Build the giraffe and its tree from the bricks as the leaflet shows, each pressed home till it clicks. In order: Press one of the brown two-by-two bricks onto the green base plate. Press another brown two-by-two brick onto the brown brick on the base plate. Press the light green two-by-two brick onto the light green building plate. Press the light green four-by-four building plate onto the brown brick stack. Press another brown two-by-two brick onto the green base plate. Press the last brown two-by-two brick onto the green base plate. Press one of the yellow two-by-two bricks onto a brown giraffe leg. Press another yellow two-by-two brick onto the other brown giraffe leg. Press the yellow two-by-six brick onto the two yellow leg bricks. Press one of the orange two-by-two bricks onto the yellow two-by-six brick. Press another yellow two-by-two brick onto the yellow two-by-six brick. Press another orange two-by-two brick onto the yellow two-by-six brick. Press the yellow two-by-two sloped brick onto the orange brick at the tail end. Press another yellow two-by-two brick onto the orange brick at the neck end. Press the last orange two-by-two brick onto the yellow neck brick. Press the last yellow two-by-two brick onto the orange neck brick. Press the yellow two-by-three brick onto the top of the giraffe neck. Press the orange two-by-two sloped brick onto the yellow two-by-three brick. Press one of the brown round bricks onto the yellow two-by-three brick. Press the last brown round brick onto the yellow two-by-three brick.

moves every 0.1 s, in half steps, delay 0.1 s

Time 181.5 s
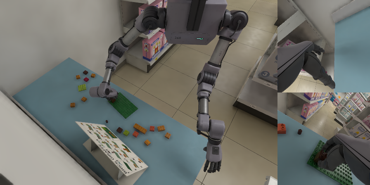C551 R441767450501600502572498569030t515524624i522568626m505568625r488543556l472540551e457688495 L588752329500600500512500599096t515512623i526395624m505394625r484394622l460398603e599698432

R500498500t500498500i500503500m500502500
R500482500t500494500i501507500m500507500r500499503l500499502
R500466500t500490501i501509500m500511500r500499505l501498505
R500460496500504500500t500491500i501509500m500510500r500499505l501498507
R503468490500512500500t500494500r500499506l500499505
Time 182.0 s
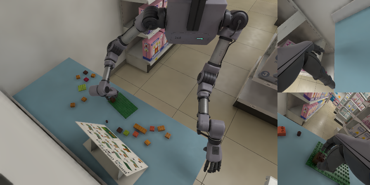C551 R441761450501600502573498568048t515515624i523578626m505579625r488542560l473538555e453683497 L588752329500600500512500599096t515512623i526395624m505394625r484394622l460398603e599697432

R508482482499524498500r500499505l500500504
R513494473499534498500r500499504
R517500463500546500500
R518504454500554500500
R519504451500556500500r500500501
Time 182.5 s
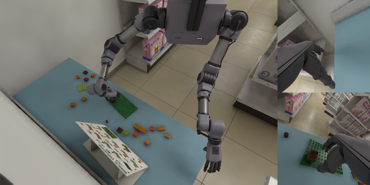C551 R444759442502600502591498540053t515512624i524580625m505581625r489540565l473538559e450680496 L588752329500600500512500599096t515512623i526395624m505394625r484394622l460398603e599697432

R521502451498558501500
R522502452499560503500
R520504453499560503500
R522504452498560501500
R521502451498558501500
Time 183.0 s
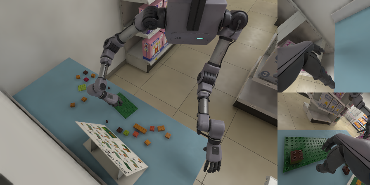C551 R450760429501600501599499489053t515512624i524580625m505581625r489540566l473538559e449679497 L588752329500600500512500599096t515512623i526395624m505394625r484394622l460398603e599697433

R521502451498558501500
R522502452498558501500
R522504452498560501500
R522504452498558501500
R524504452498558501500
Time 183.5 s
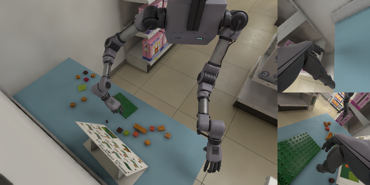C551 R455761417501600501580500441053t515512624i524580625m505581625r489540566l473538559e452681501 L588752329500600500512500599096t515512623i526395624m505394625r484394622l460398603e599697432

R523502450498560501500
R522504452498560501500
R522504452498560501500
R522504452498560501500
R523502450497560503500
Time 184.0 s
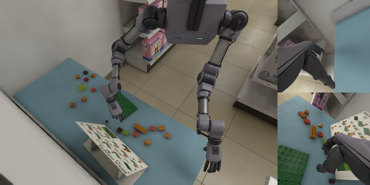C551 R460761404501600500540499408053t515512624i524580625m505581625r489540566l473538559e464692502 L588752329500600500512500599096t515512623i526395624m505394625r484394622l460398603e599697432

R523502450497560503500
R523502450499560503500
R521504451498560501500
R523504450498560501500
R524504452499560503500
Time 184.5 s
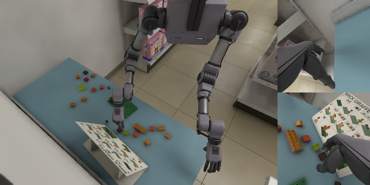C551 R466762392501600497487498401053t515512624i524580625m505581625r489540566l473538559e487706495 L588752329500600500512500599096t515512623i526395624m505394625r484394622l460398603e599697433

R522504452501560502500
R521502455501554502500
R517504461501546502500
R511508474501532502500
R507512484501520502500
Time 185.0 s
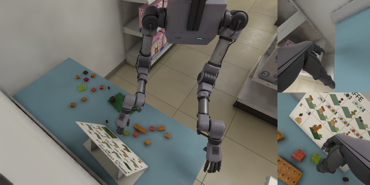C551 R470763381499600498447498415053t515512624i524580625m505581625r489540566l473538559e505711481 L588752328500600500512500599096t515512623i526395624m505394625r484394622l460398603e599697433

R503508492501510502500
R501504497
hold
hold
hold
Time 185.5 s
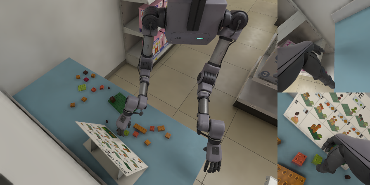C551 R471764380498600498443497418053t515512624i524580625m505581625r489540566l473538559e507711480 L588752329500600500512500599096t515512623i526395624m505394625r484394622l460398603e599697433

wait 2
R500516500t500504500i500496500m500497500
R500532500500498500500t500508500i499493500m500493500
R501540502t500510500i499490500m500490500
R501536502t500511500i499489500m500489500
R500524500t500510500m500489500
